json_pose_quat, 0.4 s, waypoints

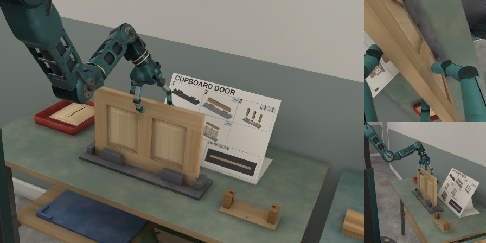R 237 451 254, 1 1 -100, -96 -27 -2, 105, tips 0 -83 151, 18 10 150, -68 39 151. Base. Camera 566 -855 905, -14 88 -46, 98 19 7
{"arm": {"position": [0.237, 0.451, 0.254], "rotation": [0.010, -0.796, 0.605, -0.001], "gripper": 0.105, "thumb": [0.000, -0.083, 0.151], "index": [0.018, 0.010, 0.150], "middle": [-0.068, 0.039, 0.151]}, "base": [0.000, 0.000, 0.000]}

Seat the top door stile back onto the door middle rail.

{"arm": {"position": [0.237, 0.451, 0.259], "gripper": 0.104, "thumb": [0.000, -0.080, 0.152], "index": [0.021, 0.012, 0.152], "middle": [-0.068, 0.039, 0.152]}, "base": [0.000, 0.000, -0.001]}
